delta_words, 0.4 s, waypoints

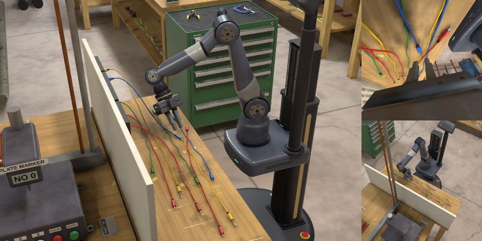R -41 992 1543, 39 82 -43, 74 0 67, 18. Base. Camera 1051, -2 53 85, 100 3 0

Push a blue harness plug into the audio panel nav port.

R left 1 down 15 away 2 cw 1 open 1
